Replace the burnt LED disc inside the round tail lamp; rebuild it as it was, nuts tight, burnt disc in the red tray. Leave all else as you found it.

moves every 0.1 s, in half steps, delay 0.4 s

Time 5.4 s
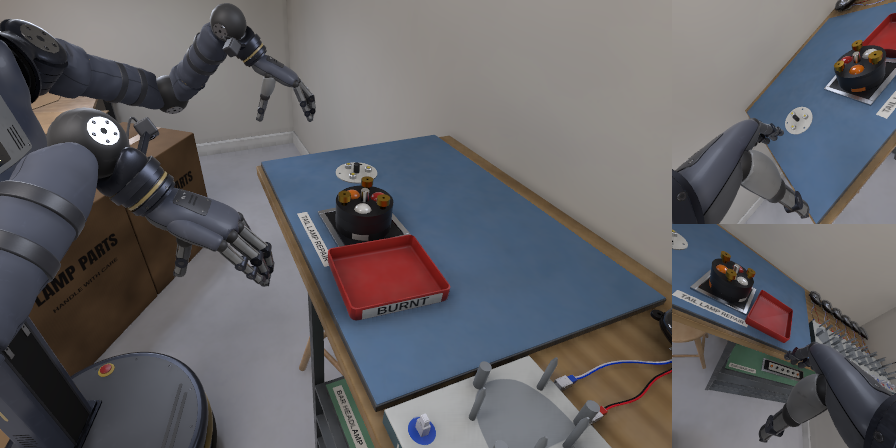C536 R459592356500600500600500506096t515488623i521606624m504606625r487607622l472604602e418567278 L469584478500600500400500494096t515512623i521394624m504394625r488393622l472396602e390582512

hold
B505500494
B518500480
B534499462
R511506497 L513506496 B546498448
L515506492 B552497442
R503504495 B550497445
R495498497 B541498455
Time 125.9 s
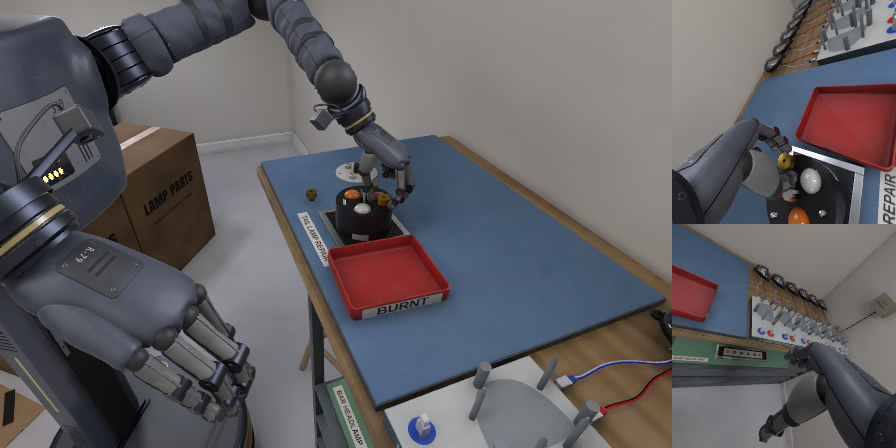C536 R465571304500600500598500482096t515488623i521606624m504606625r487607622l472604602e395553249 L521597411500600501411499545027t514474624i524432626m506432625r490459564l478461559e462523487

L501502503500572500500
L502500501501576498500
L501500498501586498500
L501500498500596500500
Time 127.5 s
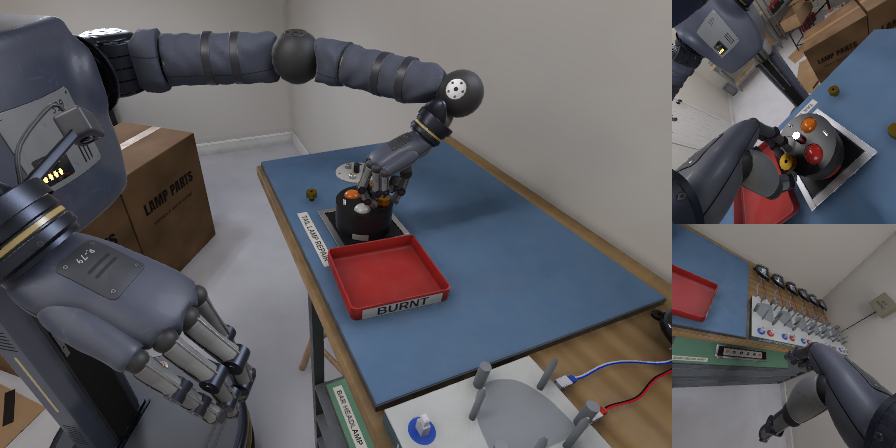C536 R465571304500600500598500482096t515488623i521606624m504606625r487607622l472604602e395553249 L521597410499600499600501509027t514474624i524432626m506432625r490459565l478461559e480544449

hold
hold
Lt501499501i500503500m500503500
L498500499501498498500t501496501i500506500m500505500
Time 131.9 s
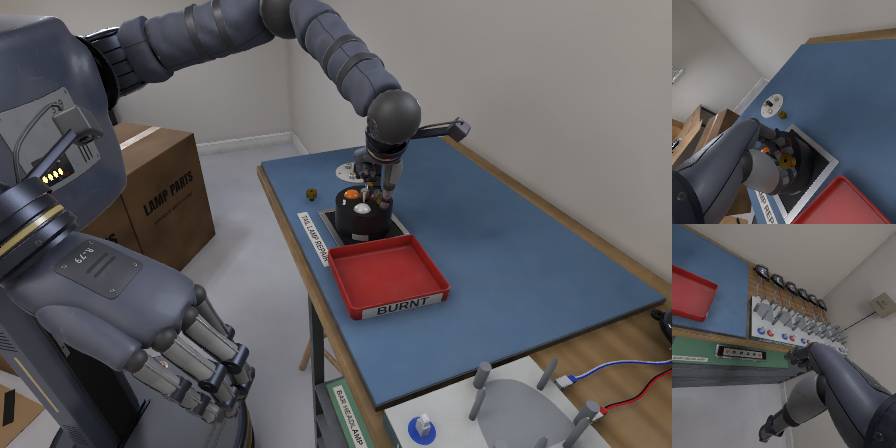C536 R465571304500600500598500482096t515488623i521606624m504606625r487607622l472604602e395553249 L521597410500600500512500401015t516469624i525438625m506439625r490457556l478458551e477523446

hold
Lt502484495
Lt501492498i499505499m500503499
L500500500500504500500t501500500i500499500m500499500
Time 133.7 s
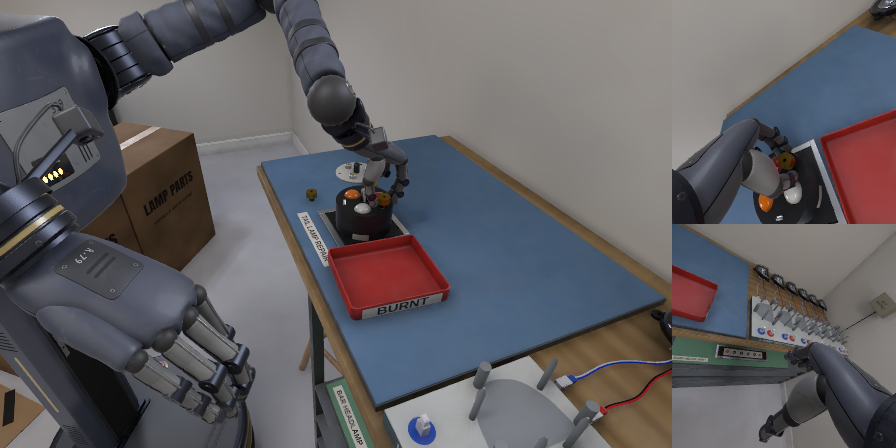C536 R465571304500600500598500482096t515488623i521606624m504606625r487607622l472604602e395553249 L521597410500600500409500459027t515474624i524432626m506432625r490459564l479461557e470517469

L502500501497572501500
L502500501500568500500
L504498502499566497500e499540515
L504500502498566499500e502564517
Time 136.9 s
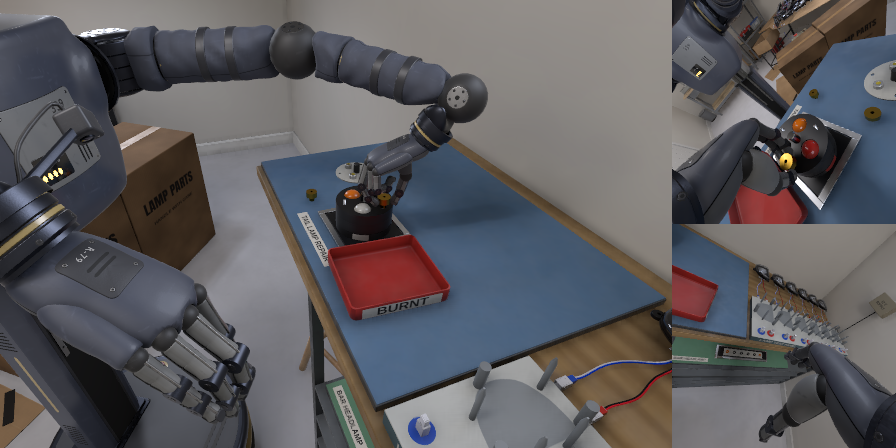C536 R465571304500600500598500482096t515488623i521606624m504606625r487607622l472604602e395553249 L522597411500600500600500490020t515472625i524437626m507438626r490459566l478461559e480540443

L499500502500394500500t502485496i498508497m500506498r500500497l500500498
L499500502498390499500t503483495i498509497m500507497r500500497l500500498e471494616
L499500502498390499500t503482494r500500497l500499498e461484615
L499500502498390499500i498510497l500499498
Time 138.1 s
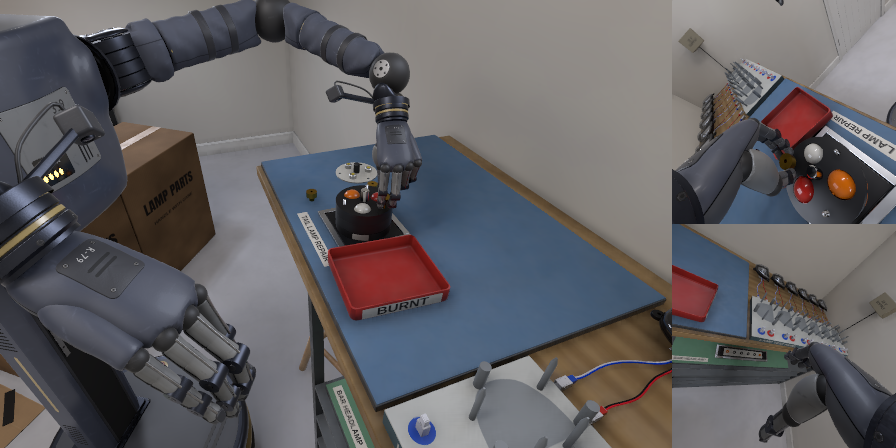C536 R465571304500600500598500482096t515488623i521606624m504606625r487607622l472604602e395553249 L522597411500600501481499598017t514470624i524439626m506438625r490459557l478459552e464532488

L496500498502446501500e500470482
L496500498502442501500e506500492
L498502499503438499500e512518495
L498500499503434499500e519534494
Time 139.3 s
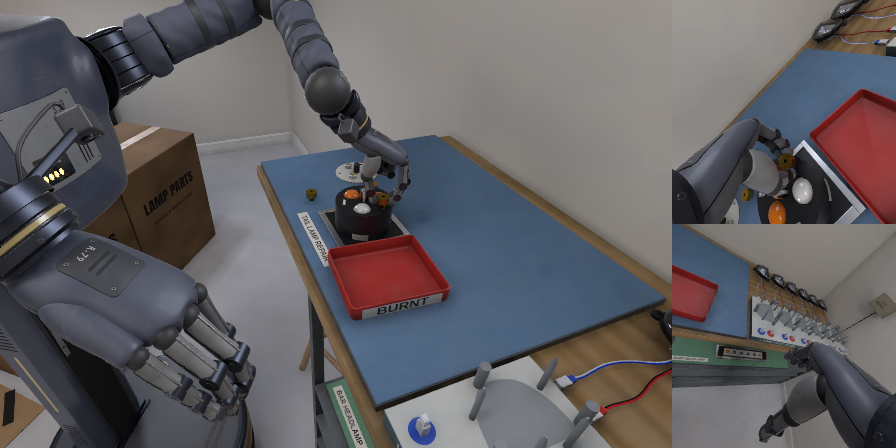C536 R465571304500600500598500482096t515488623i521606624m504606625r487607622l472604602e395553249 L521597411499600499403499477016t514470624i524438626m506438625r490457556l478458551e468521476

L501500498502390501500
L501500498502392501500e516532434
L501500498502410501500
L500500500502434501500e505510460
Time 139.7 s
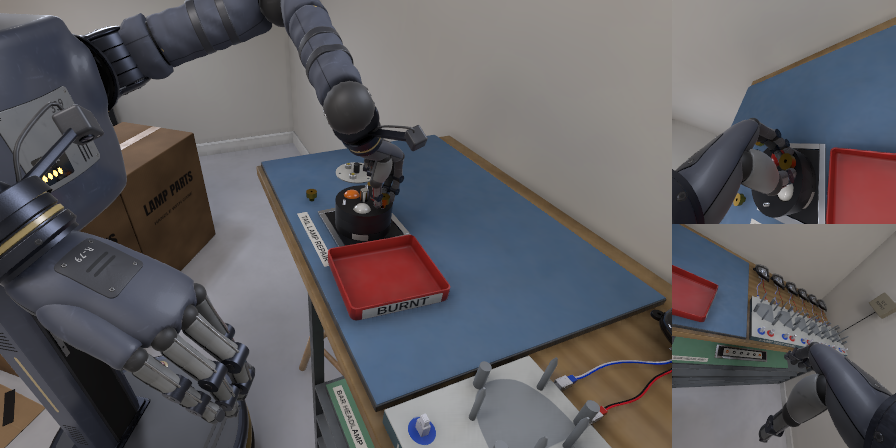C536 R465571304500600500598500482096t515488623i521606624m504606625r487607622l472604602e395553249 L521597411500600499450499413017t514470624i524439626m506438625r490457556l478458551e475522457

L500498500502462501500t504482494i497512496
L500496500500486500500
hold
L502498501
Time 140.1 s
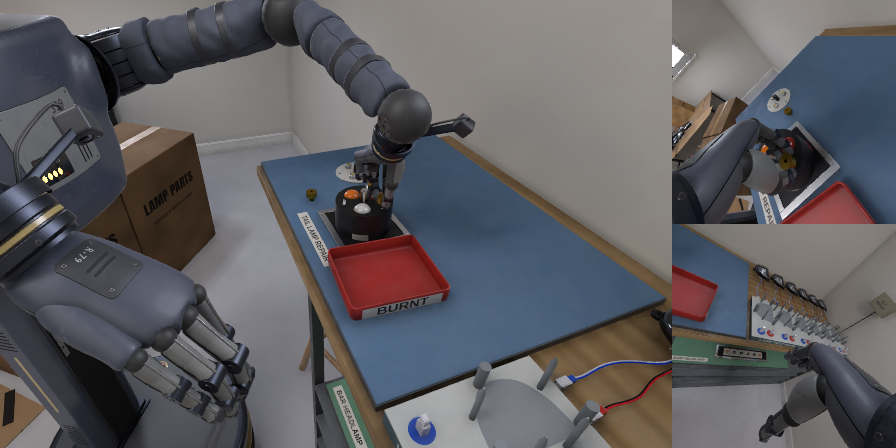C536 R465571304500600500598500482096t515488623i521606624m504606625r487607622l472604602e395553249 L521597410500600499523499403016t515470624i524438626m506438625r490457556l478458551e478527444

Lt501487496i499510496m501503498
Li499510497m501503499
L500498500t500485496i499511497m500504499
L500492500t501483495i498512496m500506498
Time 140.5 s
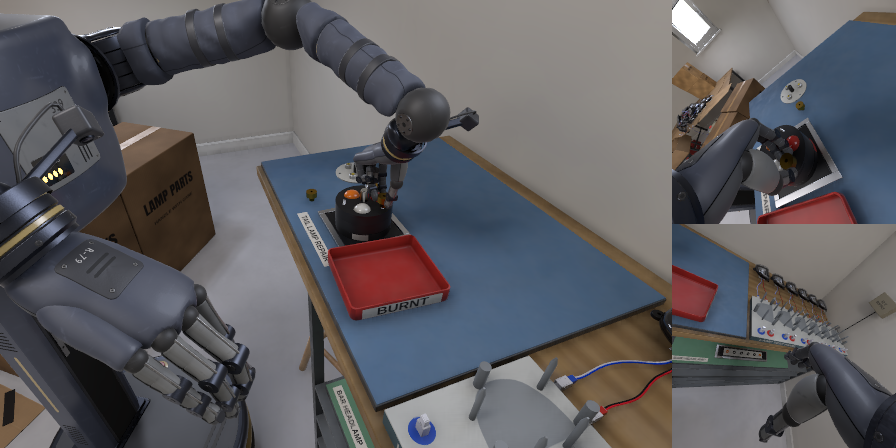C536 R465571304500600500598500482096t515488623i521606624m504606625r487607622l472604602e395553249 L521596411500600500540500408016t517470624i523438626m505440625r490457556l478458551e479527441

L502482501500502500500t501488497i498510497m500504498
L515474501500524500500e494478499
L532468503500556500500e491468504
L545476505500582500500t501487496e491470518
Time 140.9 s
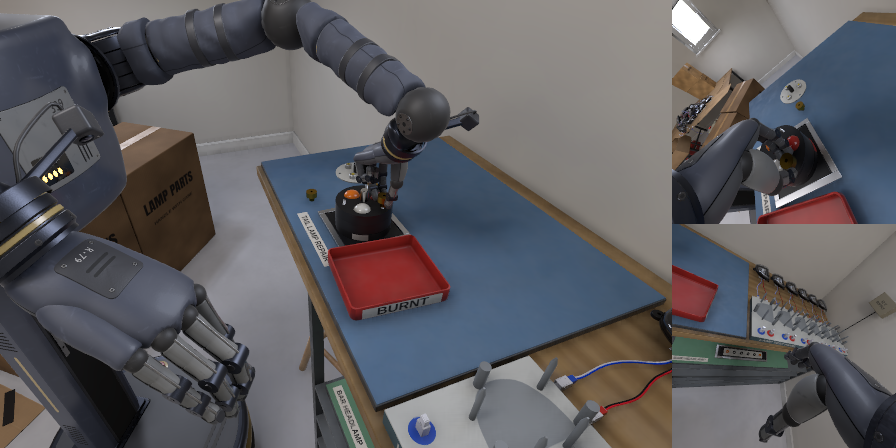C536 R465571304500600500598500482096t515488623i521606624m504606625r487607622l472604602e395553249 L521596410500600500539500408017t516470624i524438626m506439625r490457556l478458551e479527441

L554492508500598500500t501486496e490474533
L561506509500608500500t501484495i499511496m500505498e491482547
L562514510499610497500t501483495e491490561
L561536509499608497500t501482494i498512496m500506498e492506568
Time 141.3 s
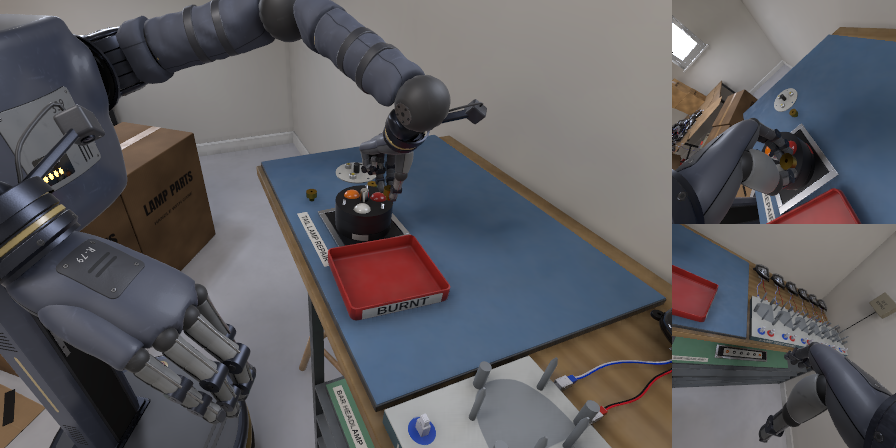C536 R465571304500600500598500482096t515488623i521606624m504606625r487607622l472604602e395553249 L525591411500600499521500402017t516470625i524438626m506439625r490457556l478458551e477523441

L557558507498602499500e498542573
L543576504500578500500e504562558
L527588505499548497500e507558531
L512574502499524497500
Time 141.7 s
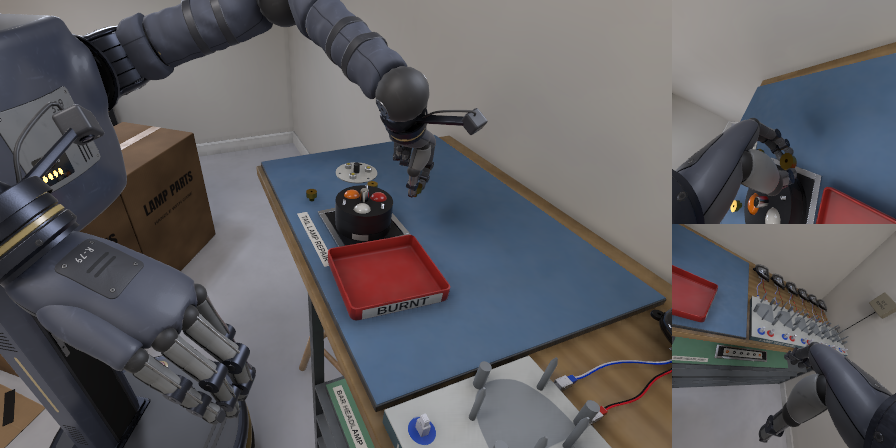C536 R465571304500600500598500482096t515488623i521606624m504606625r487607622l472604602e395553249 L538592412499600500447500415016t515470624i525438626m507439625r490457556l478458551e476519451

L503548499498508499500
L498524499t501485496m499506498
L498514499t501488497i498509497m500504498
hold
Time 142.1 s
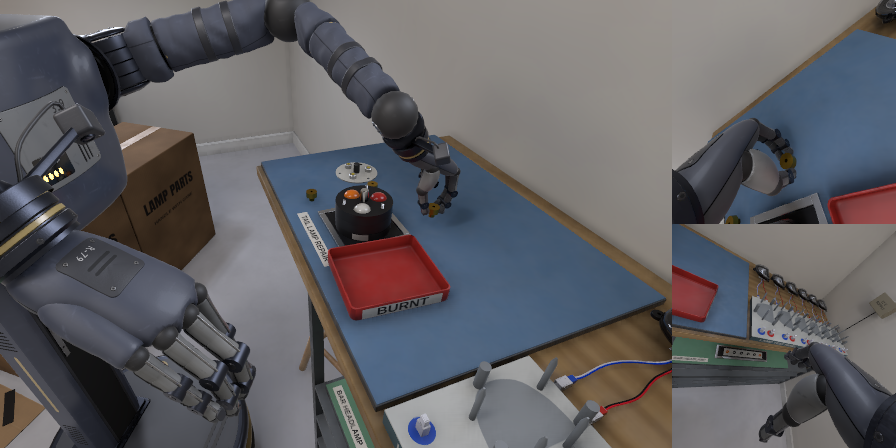C536 R465571304500600500598500482096t515488623i521606624m504606625r487607622l472604602e395553249 L547606414499600501409500458016t515469624i524438626m507439625r490457556l478458551e476529461

hold
hold
Lt501492498i499505498m500502499
L499500502500502500500t500499500i500501500m500501500
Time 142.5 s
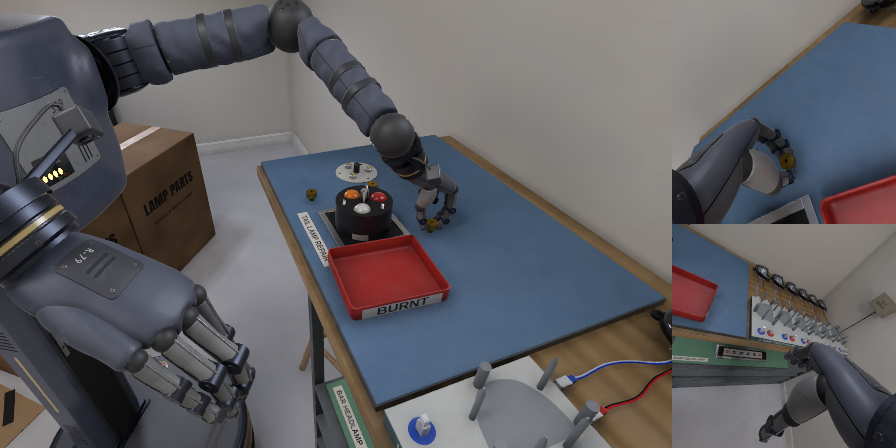C536 R465571304500600500598500482096t515488623i521606624m504606625r487607622l472604602e395553249 L547613414500600500408500461017t515470624i524438626m506439625r490457556l478458551e477533461

Lt500501500i500499500m500499500
Lt500502500i500498500m500498500
Lt500503500i500496500m500496500
Lt500505500i500493500m500494500r500501501l500501501
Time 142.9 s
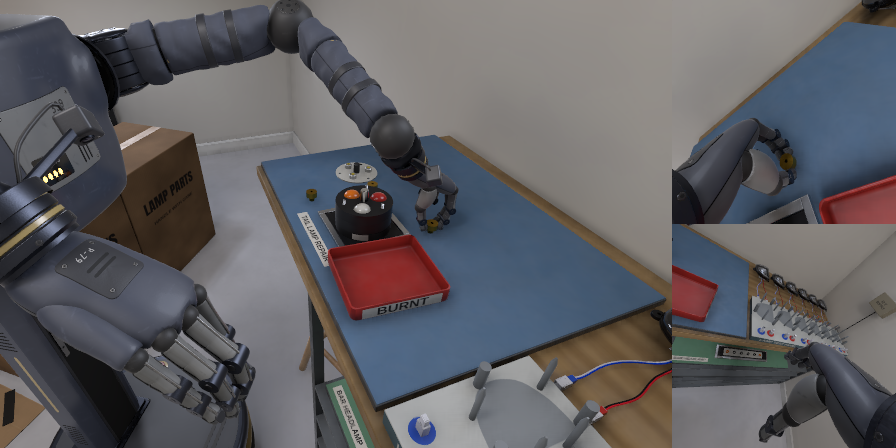C536 R465571304500600500598500482096t515488623i521606624m504606625r487607622l472604602e395553249 L547614414500600500408500461017t515470625i524438626m507439625r490457556l478458551e477533461

Lt500503500i500495500r500503503l500500503
Lr500502506l501502505
Ll500501503
L500488500r500500503l501502504
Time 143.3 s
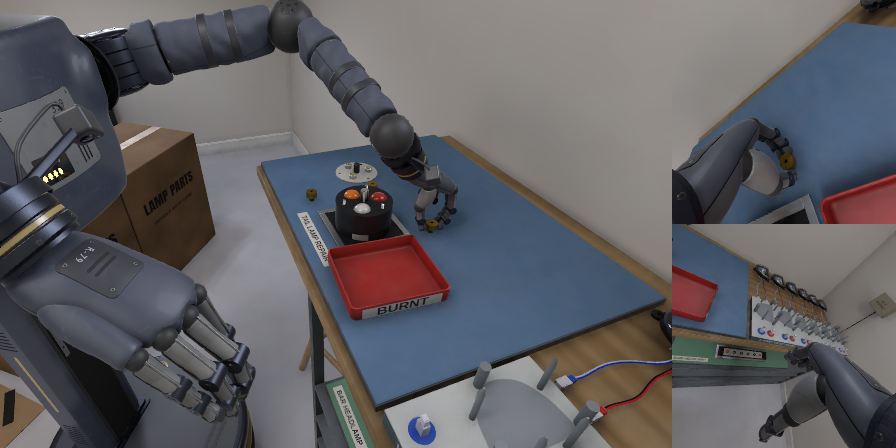C536 R465571304500600500598500482096t515488623i521606624m504606625r487607622l472604602e395553249 L547614414500600500408500462023t515473625i524435626m507436625r490457556l478458551e477533462

L500468500r500500502
L496438500500506500500r500500502l501501503e488462514
L487412500500516500500r500500502
L469404504500542500500r500500502
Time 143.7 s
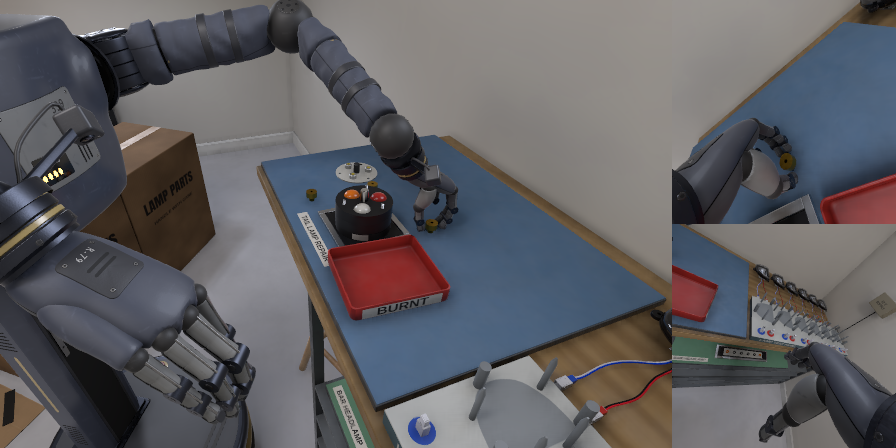C536 R465571304500600500598500482096t515488623i521606624m504606625r487607622l472604602e395553249 L547614414500600500408500462030t515476625i524430626m507431625r490460561l478460556e477533462

L449414507500572500500r500500502
L434440511500590500500e442482603
L429468510500598500500e441498596
L433486508499596502500
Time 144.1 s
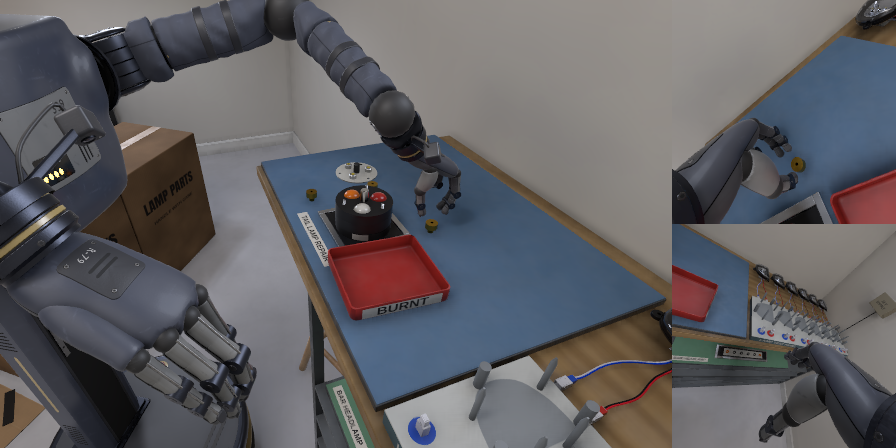C536 R465571304500600500598500482096t515488623i521606624m504606625r487607622l472604602e395553249 L546602414500600500406500467030t515476625i524430626m507431625r490460564l479461559e474526465

L438496506499590502500
L438502506497586501500
L438504506497588501500e478562543
L437506508500588500500e487564529
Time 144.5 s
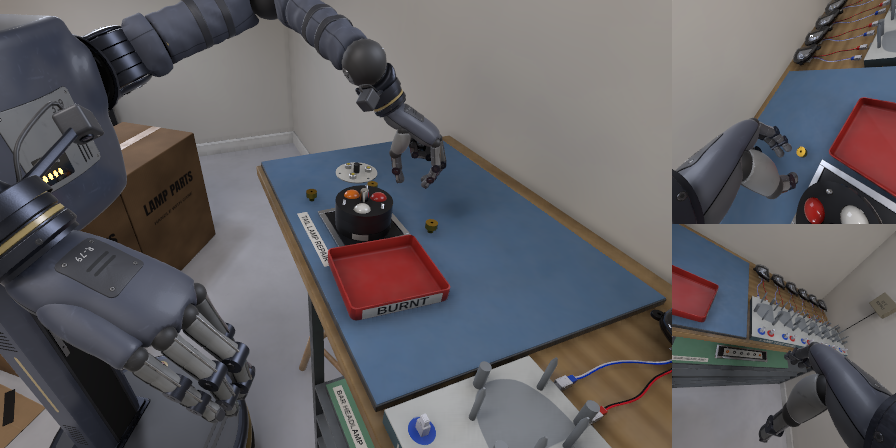C536 R465571304500600500598500482096t515488623i521606624m504606625r487607622l472604602e395553249 L533588416500600501404500527031t515476625i524430626m507431625r490460566l479461559e463522485

L453512507499566502500e494548515
L476518503499536502500e500526504
L491518500499514502500
L496512498499506502500
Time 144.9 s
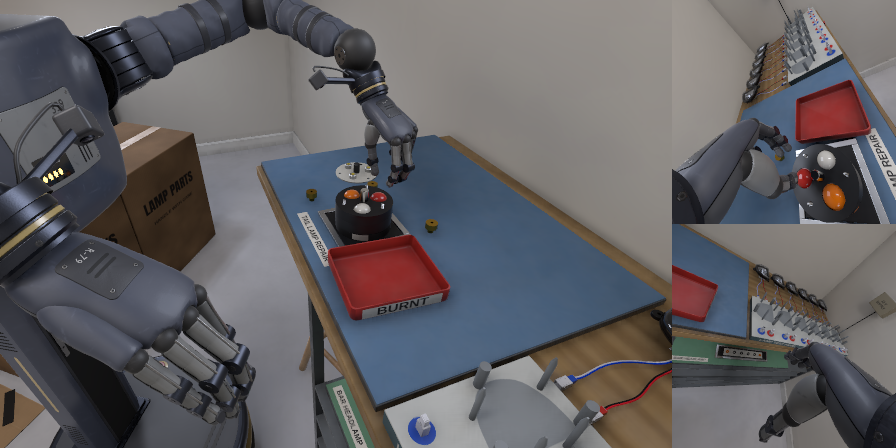C536 R465571304500600500598500482096t515488623i521606624m504606625r487607622l472604602e395553249 L520588417500600501440500580031t515476625i524430626m507431625r490460566l479461559e456530497

L497506501
hold
hold
hold
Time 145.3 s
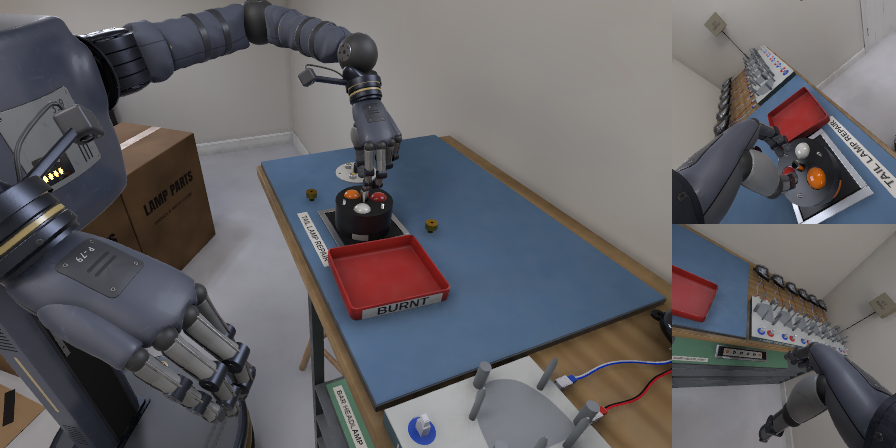C536 R465571304500600500598500482096t515488623i521606624m504606625r487607622l472604602e395553249 L513590418501600500469500595031t515476625i524430626m507431625r490460566l479461559e455537499

L501514498
L501526498
L502528501
L502522501
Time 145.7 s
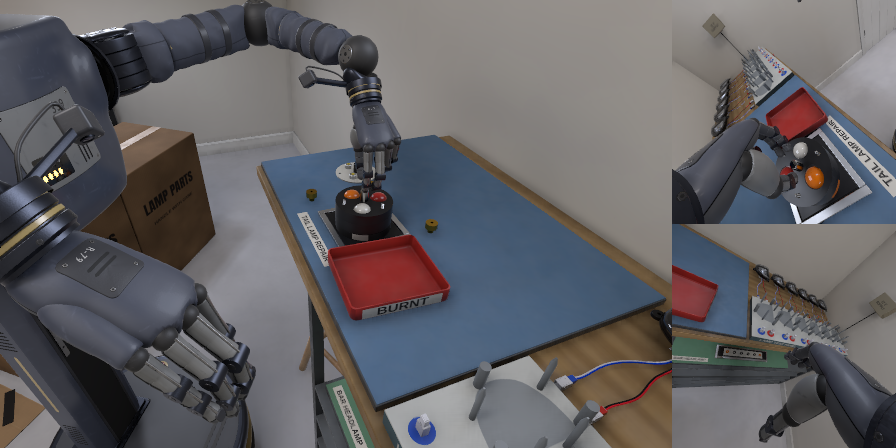C536 R465571304500600500598500482096t515488623i521606624m504606625r487607622l472604602e395553249 L513591418500600500470500595031t515476625i524430626m507431625r490460566l479461559e455537499

L500514500
L498508499
hold
L500502500
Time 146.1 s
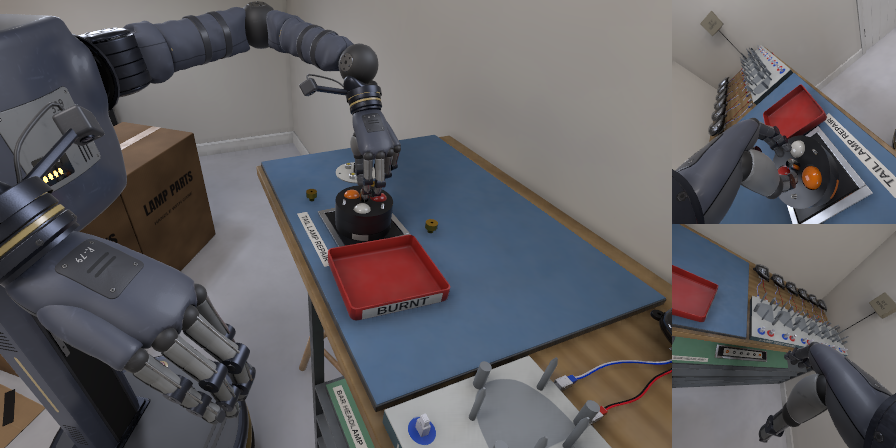C536 R465571304500600500598500482096t515488623i521606624m504606625r487607622l472604602e395553249 L513595418500600500470500595031t515476625i524430626m507431625r490460566l479461559e455539499

hold
hold
L499500502t500494500i500506500m499504501
L498500504500498500500t500493500
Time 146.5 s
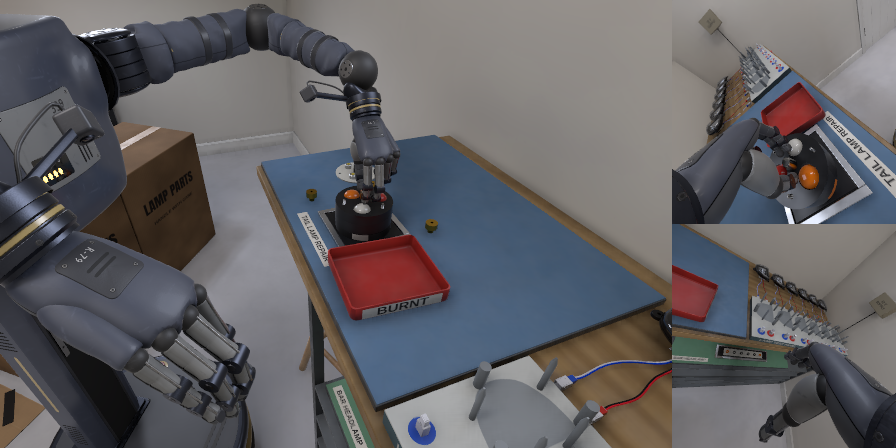C536 R465571304500600500598500482096t515488623i521606624m504606625r487607622l472604602e395553249 L513597417500600500470500595031t515476625i524430626m507431625r490460566l479461559e456540499

Lt500494500i500507500m500505500
L499500502500500500500t500494499i500507499m500506499
Lt500494500i500507500m500506500
Lt500495500i500506500m500505500
Lt500501500i499501500m500505500
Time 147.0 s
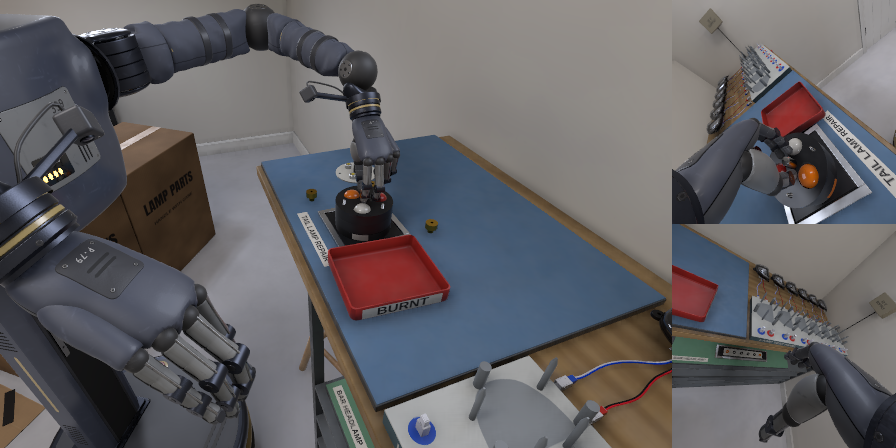C536 R465571304500600500598500482096t515488623i521606624m504606625r487607622l472604602e395553249 L513598418500600500469500595021t515471625i524436626m506435626r490460566l479461559e455540499

Lm500506499
Lt501492498i499505499m500502499
L500500500t502483495i499509497m500504497r500499498l500499498
L500498500t502481494i499510497m500505497r500500497l501500497
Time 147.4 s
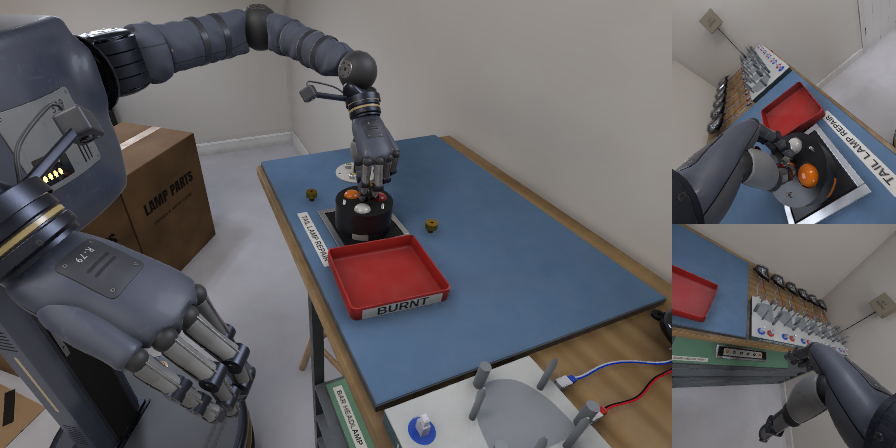C536 R465571304500600500598500482096t515488623i521606624m504606625r487607622l472604602e395553249 L513598418500600500469500595010t515467625i525442626m506441626r490460566l479461559e455540499

L500486500m499506497r500500497l501500497
L500474500t502484495m499507497r500500497l501500497
L498458499r500500497
L498448499r500500497l500500498e499474497
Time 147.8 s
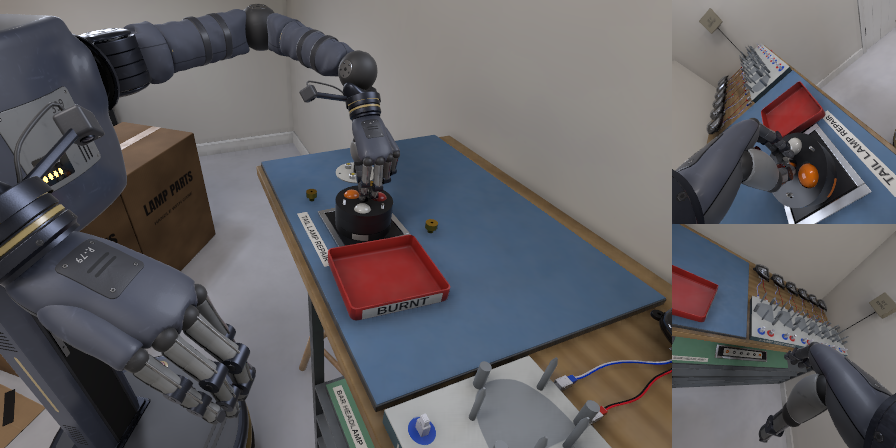C536 R465571304500600500598500482096t515488623i521606624m504606625r487607622l472604602e395553249 L513598418500600500469500595008t515465624i524443626m506442625r490460565l479461558e455540499

L500442500t502483494i497510496m500508496r500500497l500500498e499474497
L498444504t502481493i497511496m500509496l500499498
L484454523t502479492i497512495m500510495r500499498l500499498
L466464548r500499498
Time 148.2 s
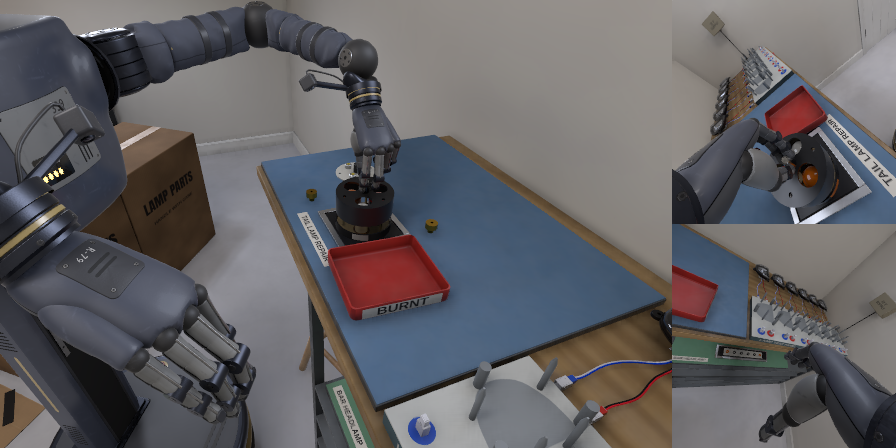C536 R465571304500600500598500482096t515488623i521606624m504606625r487607622l472604602e395553249 L513591418500600500469500595007t515464624i525443626m506442625r490460561l479461555e455539500

L450480573l500499499
L440492588r499499499
L436498593
L437500591
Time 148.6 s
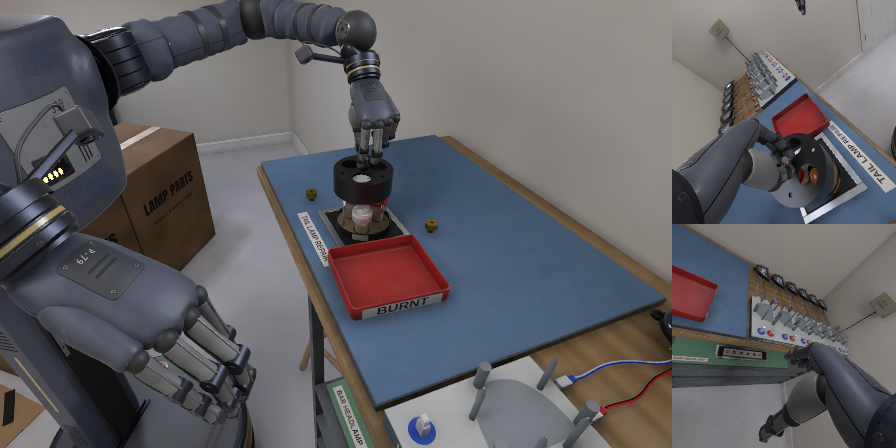C536 R465571304500600500598500482096t515488623i521606624m504606625r487607622l472604602e395553249 L511581421500600500469500595006t514464624i525443626m506442625r490459558l479460552e453535501

L437504591502502501500t503479492r500499499l500499499
L438510589
L440528584
L447548576
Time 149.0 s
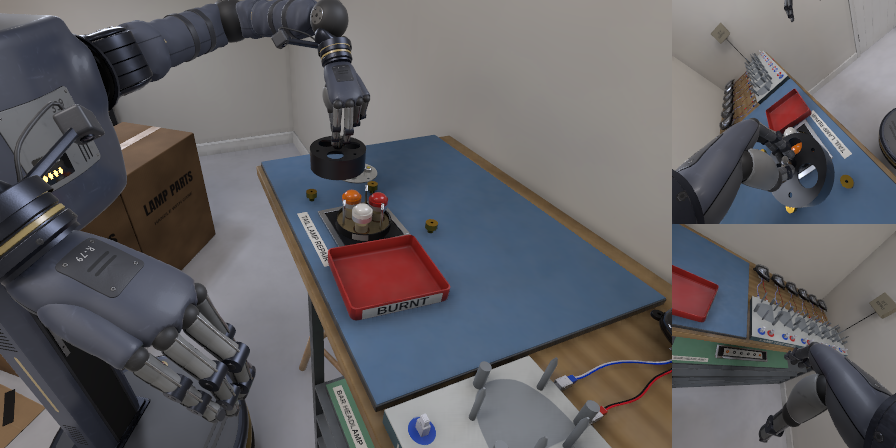C536 R465571304500600500598500482096t515488623i521606624m504606625r487607622l472604602e395553249 L498579440500600500469500595006t514464624i525444626m507442625r490459557l478459551e436538513

L461574558e430526509
L474588536e454518506
L489578517e477510501
L496558507
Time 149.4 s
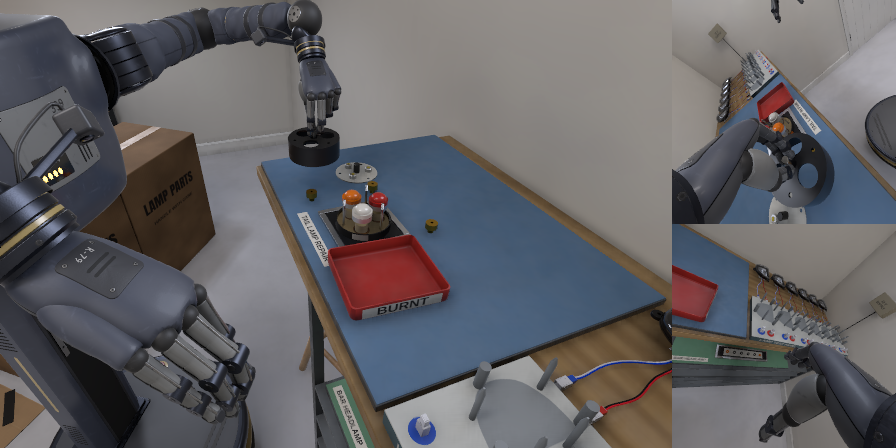C536 R465571304500600500598500482096t515488623i521606624m504606625r487607622l472604602e395553249 L485583458500600500470500595006t514464624i525444626m507442625r490458556l478458551e416545521

L500534500
L498518499
L500506500
hold
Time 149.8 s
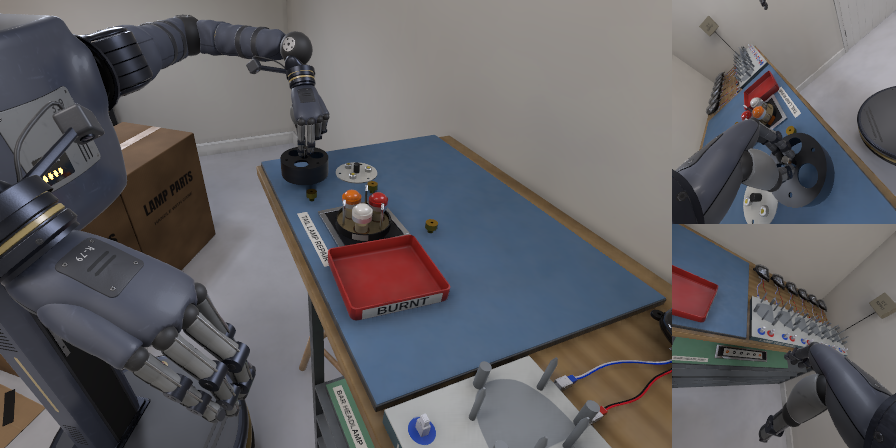C536 R465571304500600500598500482096t515488623i521606624m504606625r487607622l472604602e395553249 L480600465500600500470500595006t514464624i525444626m507442625r490458556l478458551e405549522

hold
L500500500500498500500t503483494i497509497m499507496r500499500
Lt501494498i499503499m500503499
Lt500501500i500499500m500499500r500501500
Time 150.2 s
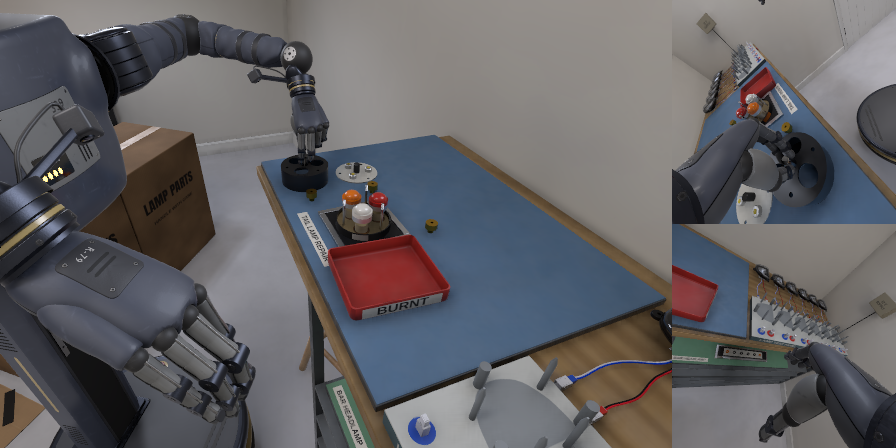C536 R465571304500600500598500482096t515488623i521606624m504606625r487607622l472604602e395553249 L480603466500600500470500595006t515464624i525444626m507442625r490458556l478458551e405549522

Lt500502500i500498500m500498500r500501500
Lt500503500i500497500m500497500
Lt500504500i500496500m500496500
Lt500508500i500489499m500491500r500500503l500502504
Lt501504500i499494500m500494500r500501503l500501503
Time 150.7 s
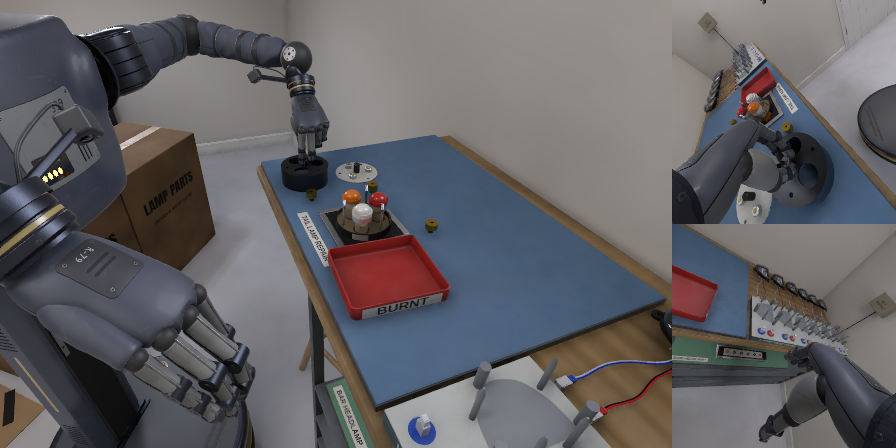C536 R465571304500600500598500482096t515488623i521606624m504606625r487607622l472604602e395553249 L480603466500600500469500595010t514466625i525442626m506441625r490458556l478458551e405549522

L500498500500498500500t501510500i499489500m500489500r500501507l501502505
L500492500t500510500i499490500m500490500
L500474500t500509500l500500502
L505456491500504500500r500500502l500500502
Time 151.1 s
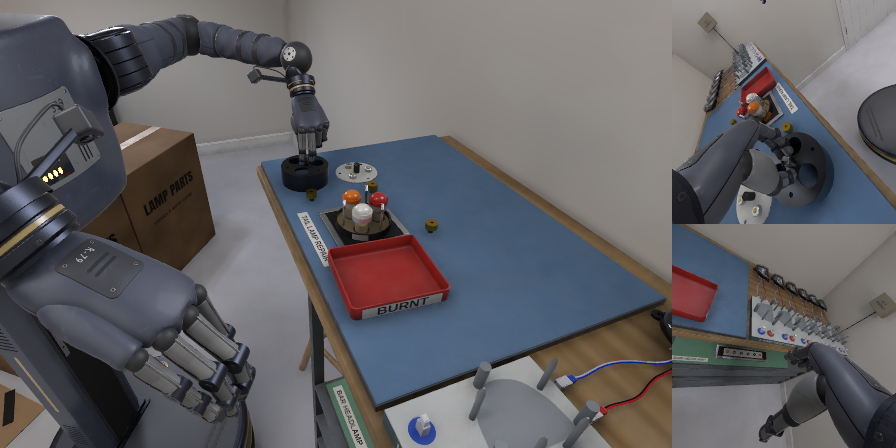C536 R465571304500600500598500482096t515488623i521606624m504606625r487607622l472604602e395553249 L480603466500600500469500595023t514472625i525434625m506434625r490458558l478459553e405549522

L517444468500510500500r500500502
L531448444500514500500r500500502l500500502
L546470420500520500500
L554492409500522500500l501500501
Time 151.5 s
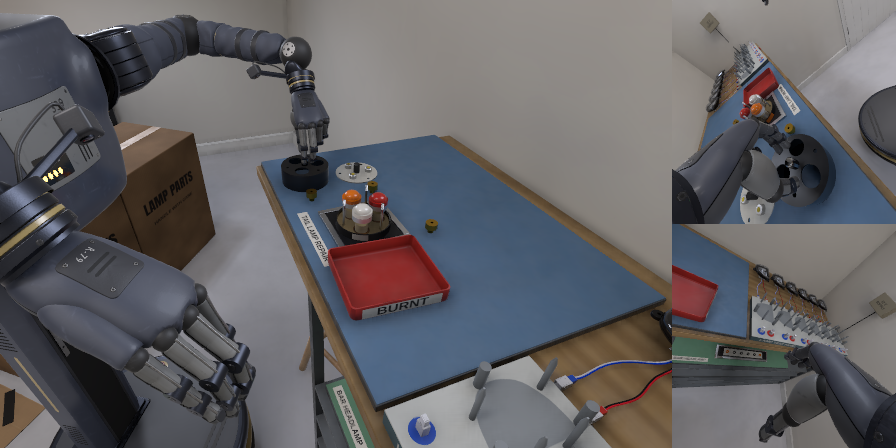C536 R465571304500600500598500482096t515488623i521606624m504606625r487607622l472604602e395553249 L481600465500600500469500595044t515482625i524424625m506424625r490459564l478460556e405549522

L555500403500524500500
L555500403500524500500
L555498403498524499500l500500501
L554500404498524499500e600480433
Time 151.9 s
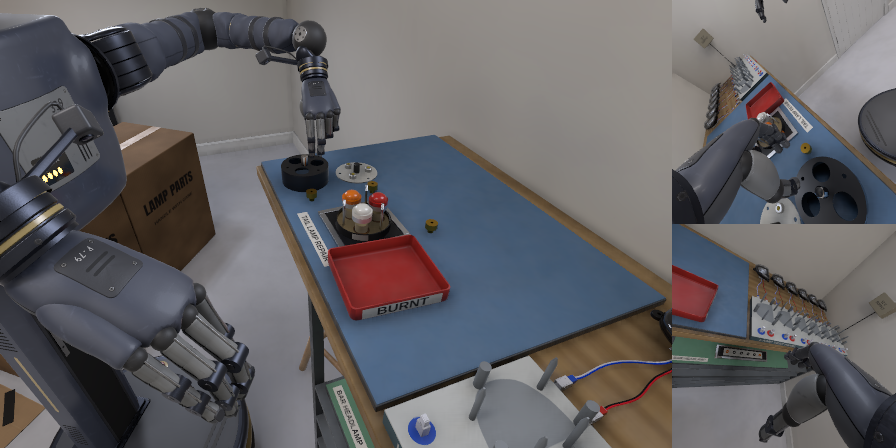C536 R465571304500600500598500482096t515488623i521606624m504606625r487607622l472604602e395553249 L488591452500600500481500598046t515484625i524423625m506423625r490459566l478460559e418545520

L554500404498524499500e596482424
L552502410501522498500e586490421
L546510420501520498500e570496426
L533514441498516499500
